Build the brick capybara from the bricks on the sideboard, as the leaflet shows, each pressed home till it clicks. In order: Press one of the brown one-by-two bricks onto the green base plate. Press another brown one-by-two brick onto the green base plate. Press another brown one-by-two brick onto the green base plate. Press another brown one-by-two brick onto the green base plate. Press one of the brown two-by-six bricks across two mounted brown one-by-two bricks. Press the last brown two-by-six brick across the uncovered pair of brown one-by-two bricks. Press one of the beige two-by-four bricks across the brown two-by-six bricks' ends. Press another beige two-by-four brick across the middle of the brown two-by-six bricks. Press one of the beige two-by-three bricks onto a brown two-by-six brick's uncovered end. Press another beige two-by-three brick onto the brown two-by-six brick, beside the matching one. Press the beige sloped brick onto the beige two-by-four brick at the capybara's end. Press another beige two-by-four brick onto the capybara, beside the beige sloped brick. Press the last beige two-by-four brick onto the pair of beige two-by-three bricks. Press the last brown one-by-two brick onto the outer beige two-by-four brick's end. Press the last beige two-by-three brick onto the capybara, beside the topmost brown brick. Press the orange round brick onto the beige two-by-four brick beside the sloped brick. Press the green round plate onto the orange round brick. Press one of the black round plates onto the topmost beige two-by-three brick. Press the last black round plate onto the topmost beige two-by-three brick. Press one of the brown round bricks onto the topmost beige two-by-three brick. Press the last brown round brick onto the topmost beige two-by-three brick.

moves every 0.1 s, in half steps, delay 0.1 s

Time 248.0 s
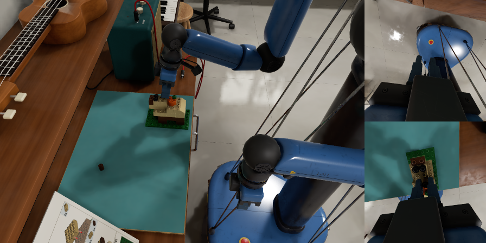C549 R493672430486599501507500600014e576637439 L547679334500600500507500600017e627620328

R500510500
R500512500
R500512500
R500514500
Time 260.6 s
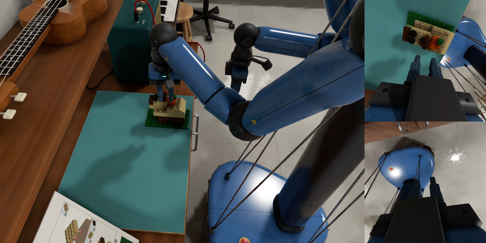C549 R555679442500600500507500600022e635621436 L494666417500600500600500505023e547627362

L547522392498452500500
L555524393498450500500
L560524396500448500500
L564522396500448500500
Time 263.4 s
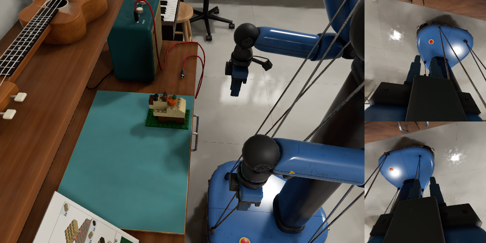C549 R555679442500600500507500600022e635621436 L547679334500600500507500600023e627621328

hold
hold
hold
hold
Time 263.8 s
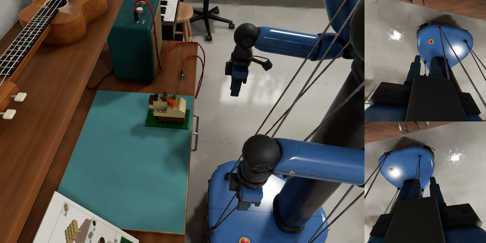C549 R555679442500600500507500600022e635621436 L547679334500600500507500600023e627621328

done
